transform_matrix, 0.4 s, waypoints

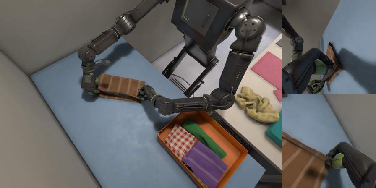R 627 -148 43, -15 -2 -99, 75 65 -13, 0, tips 14 43 124, 25 49 125, 6 51 126, -10 43 56, -22 42 51. L 460 35 43, 46 -52 -73, 72 69 -4, 0, tips 16 -42 125, 25 -50 126, 7 -47 125, -10 -43 56, -22 -42 51. Base. Camera 745 315 830, -34 -32 -88, -76 65 5
right matrix: -0.649 0.746 -0.149 0.627 0.756 0.654 -0.020 -0.148 0.083 -0.126 -0.989 0.043; gripper: 0.000; thumb: 0.014 0.043 0.124; index: 0.025 0.049 0.125; middle: 0.006 0.051 0.126; ring: -0.010 0.043 0.056; little: -0.022 0.042 0.051
left matrix: -0.523 0.720 0.455 0.460 0.505 0.692 -0.516 0.035 -0.687 -0.040 -0.726 0.043; gripper: 0.000; thumb: 0.016 -0.042 0.125; index: 0.025 -0.050 0.126; middle: 0.007 -0.047 0.125; ring: -0.010 -0.043 0.056; little: -0.022 -0.042 0.051
base: 0.000 0.000 0.000

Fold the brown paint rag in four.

right matrix: -0.649 0.746 -0.150 0.628 0.756 0.654 -0.021 -0.149 0.082 -0.127 -0.988 0.042; thumb: 0.019 0.070 0.112; index: 0.019 0.035 0.119; middle: 0.005 0.036 0.118; little: -0.021 0.042 0.051
left matrix: -0.527 0.722 0.449 0.460 0.514 0.691 -0.507 0.037 -0.677 -0.036 -0.735 0.041; thumb: 0.018 -0.069 0.112; index: 0.020 -0.037 0.120; middle: 0.004 -0.035 0.118; little: -0.021 -0.042 0.051
